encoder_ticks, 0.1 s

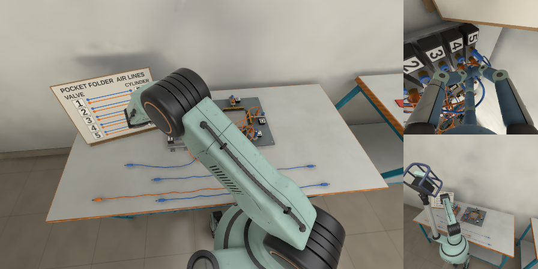R joints -45 56 82 -65 56 129, 543 304 906, 56 -45 -69, 56 -41 72, 1, tips 0 -5 142, 10 3 144, -10 3 144. Torso joints 315. Base. Head -5 60. Camera 35 204 1551, 50 -4 -87, -9 -100 0
1536,2680,2983,1308,2688,3510,1,0,-5,142,10,3,144,-10,3,144,315,0,0,2048,1991,2730

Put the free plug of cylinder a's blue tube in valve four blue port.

1533,2686,2978,1310,2685,3516,0,0,1,138,-6,-3,134,6,-2,135,315,0,0,2048,1991,2729
